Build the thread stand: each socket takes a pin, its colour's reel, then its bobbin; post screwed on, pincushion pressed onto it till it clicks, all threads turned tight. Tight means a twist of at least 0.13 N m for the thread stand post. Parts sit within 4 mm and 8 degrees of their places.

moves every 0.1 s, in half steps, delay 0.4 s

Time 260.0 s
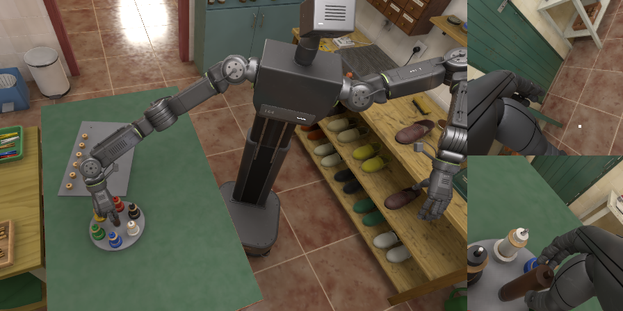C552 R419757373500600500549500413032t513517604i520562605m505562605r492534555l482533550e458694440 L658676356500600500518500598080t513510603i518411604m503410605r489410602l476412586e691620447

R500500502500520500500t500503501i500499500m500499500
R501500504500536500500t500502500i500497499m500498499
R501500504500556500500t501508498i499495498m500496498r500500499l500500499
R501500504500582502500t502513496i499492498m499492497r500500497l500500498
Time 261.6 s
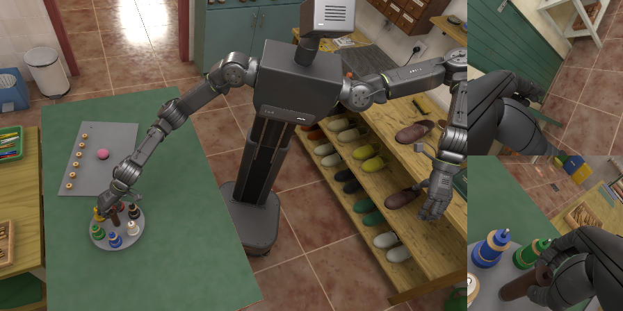C552 R420757373501600500412501453020t513523604i520555605m505556605r492533550l482533545e467711456 L658676356500600500518500598080t513510603i518411604m503410605r489410602l476412586e691620447

hold
Rt500512497r499501499l500501499
Rt500509497i499493498m500494498
R503498504500496500500t500503499i500498499m500498499r501500500l501500500
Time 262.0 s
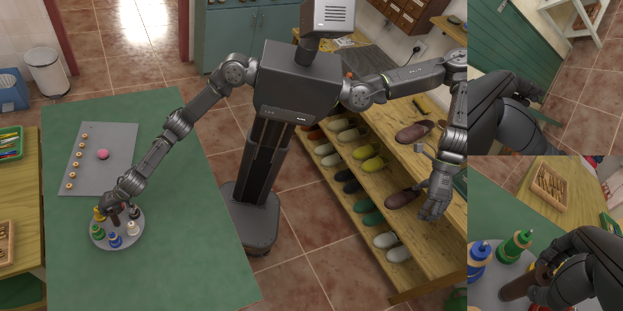C552 R419757373500600500400500491020t513523604i520555605m505556605r492534548l482534544e472713447 L658676356500600500518499598080t513510603i518411604m503410605r489410602l476412586e691620447

R503496504500492500500t500499500i500501500m500501500r501499501l500499501
R503496504500490500500t500499500i500501500m500501500
R500498502500484500500t500498500i499501500m500501500
R500498502500466500500t500497500i499502500m500502500
R500500502500444500500t500496500i500503500m500504500
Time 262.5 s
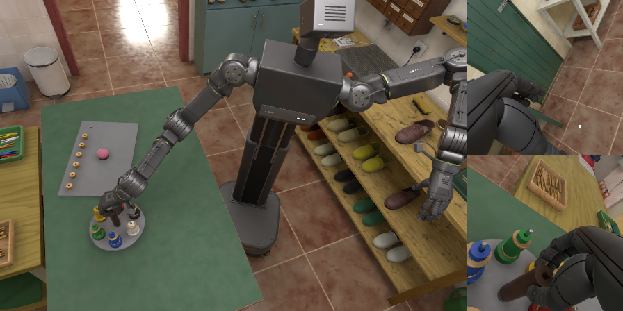C552 R420757373500600500400500491021t514522604i521556605m505557605r492535548l482535543e472713447 L658676356500600500518500598080t513510603i518411604m503410605r489410602l476412586e691620447

R501500504500416500500i500503500
R501500504500394500500r500500502l500500501
R499498504500382498500r499500503l501499503
R498496502500376498500t499499501i500501500r499499503
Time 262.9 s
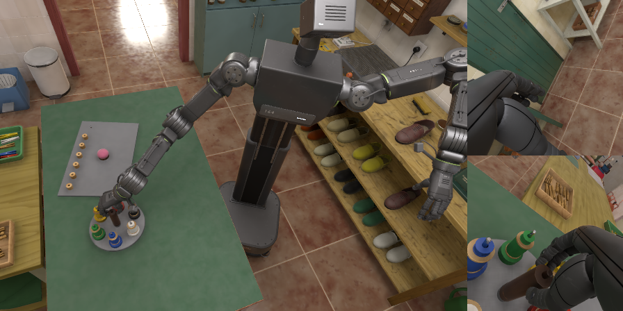C552 R420756373500600500403500477026t514520604i520559605m505559605r492534548l482534544e471713449 L658676356500600500518500598080t513510603i518411604m503410605r489410602l476412586e691620447

R496496503500376498500r499500504l501498503
R496496503498376498500
R494496503498378498500r500501503l500500501
R496496501496380499500r500500502l500500501
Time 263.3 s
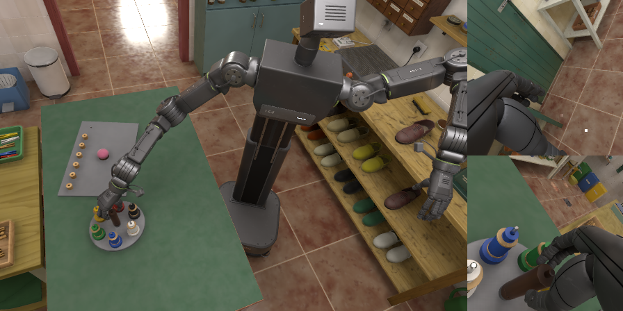C552 R420757373500600501433501425032t513517604i520561605m505562606r492534551l482533546e464709459 L658676356500600500518500598080t513510603i518411604m503410605r489410602l476412586e691620447

R498494500496392499500
R502494500496410499500l500500501
R504496499498442500500
hold
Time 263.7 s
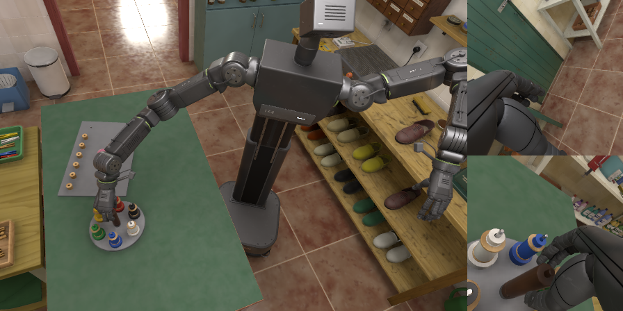C552 R420757374500600502492502400033t513517605i520562606m505562606r491534554l482532548e457700459 L658676356500600500518500598080t513510603i518411604m503410605r489410602l476412586e692620447

Rl500501501
hold
R501498504500500500500
hold
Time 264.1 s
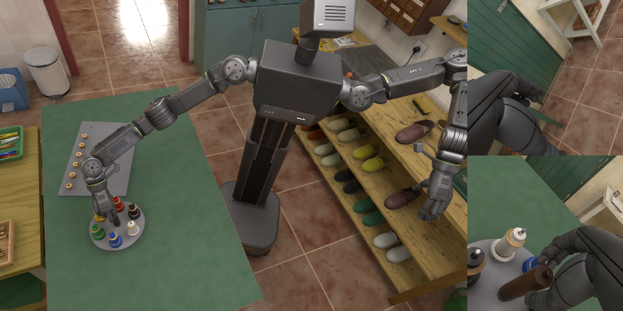C552 R419757373500600500548500412033t513517605i520562606m505562606r492534555l482532549e457695443 L658676356500600500518500598080t513510603i518411604m503410605r489410602l476412586e691620447

hold
R502498502500504500500t500504500i500496500m500497500
R502498502500506500500t500507500i500494500m500494500
R500498502500508500500i500494500
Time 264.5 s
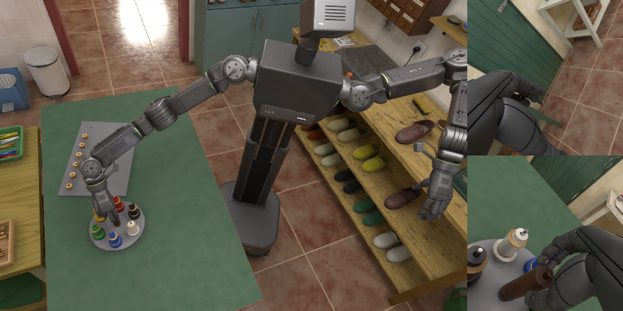C552 R419757373500600500549500413033t513517605i520562606m505562606r492534555l482533550e457694441 L658676356500600500518500598080t513510603i518411604m503410605r489410602l476412586e691620447

R500498502500510500500t500506500i500494500m500494500
R500498502500514500500t500501500i500494500m500499500
R500498502500520500500t500506498i499497499m500497499
R500498502500538500500t501512496i499495498m500494497r500500498l501500498
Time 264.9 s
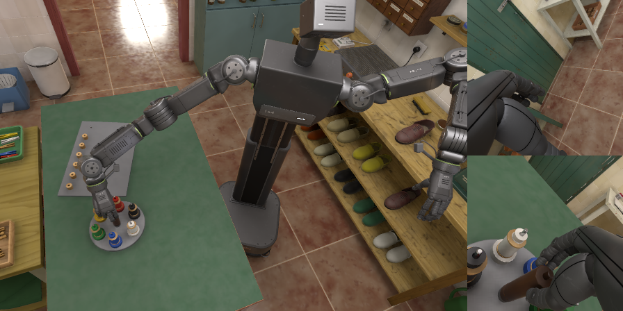C552 R420757373500600500547500412024t513521605i520558606m505558606r492534555l482533550e457695442 L658676356500600500518500598080t513510603i518411604m503410605r489410602l476412586e691620447

R501498504500558500500t502515495i498494497m500493497
R501498504500584500500t501512497i499495498m500495498r500500497
R501498504498602500500l501500498
R502498502498614500500t501512497i499493499m500493498r500500498
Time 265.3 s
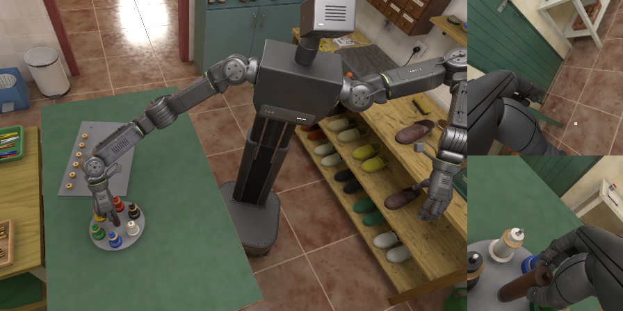C552 R419757373500600500541500409022t512521605i521555606m505557606r492534555l482533550e457696445 L658676356500600500518500598080t513510603i518411604m503410605r489410602l476412586e691620447

R504498501498618502500t501513496i498492498m499492497r500500498l500500498e518526538
R504498499498620502500t501514496i498491498r500500498l500500498
R502498500498622502500r500500498
R500498502498622502500r500500498l500501498
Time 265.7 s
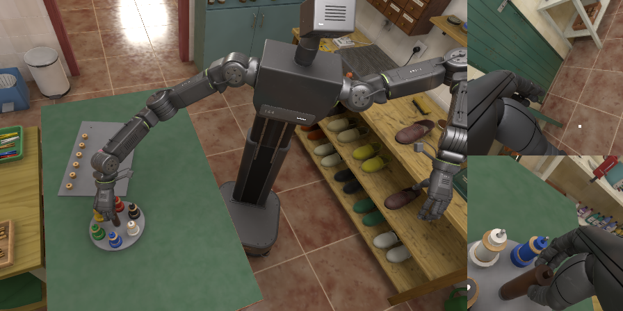C552 R419757374500600502490502401020t513524604i521556605m505557605r492534552l483533547e456699457 L658676356500600500518500598080t513510603i518411604m503410605r489410602l476412586e691620447

R500496502498620502500r500501498
R500496502500608502500
R500496502500588502500
R501496504502556502500
